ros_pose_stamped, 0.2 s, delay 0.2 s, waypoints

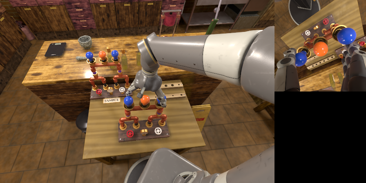R 310 335 393, 0 0 -100, -9 100 0, 152, tips 0 -93 176, 30 91 178, 0 90 178, -30 91 178. Base. Head 32 55. Camera 1 195 922, 48 30 -82, 53 -85 0
pose: {position: {x: 0.3096, y: 0.3345, z: 0.3927}, orientation: {x: -0.044, y: 0.999, z: 0.002, w: 0.001}}
gripper: {position: 0.1523}
thumb: {thumb_x: 0.0000, thumb_y: -0.0930, thumb_z: 0.1758}
index: {index_x: 0.0303, index_y: 0.0910, index_z: 0.1778}
middle: {middle_x: 0.0000, middle_y: 0.0905, middle_z: 0.1779}
ring: {ring_x: -0.0303, ring_y: 0.0908, ring_z: 0.1778}
base: {forward: 0.0000, left: 0.0000, turn_left: 0.000}
head: {pan: 0.563, tilt: 0.965}

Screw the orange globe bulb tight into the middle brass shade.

pose: {position: {x: 0.3096, y: 0.3345, z: 0.4027}, orientation: {x: -0.021, y: 1.000, z: 0.002, w: 0.001}}
thumb: {thumb_x: 0.0000, thumb_y: -0.0924, thumb_z: 0.1755}
index: {index_x: 0.0303, index_y: 0.0908, index_z: 0.1779}
middle: {middle_x: 0.0000, middle_y: 0.0906, middle_z: 0.1777}
ring: {ring_x: -0.0303, ring_y: 0.0910, ring_z: 0.1779}
head: {pan: 0.561, tilt: 0.965}
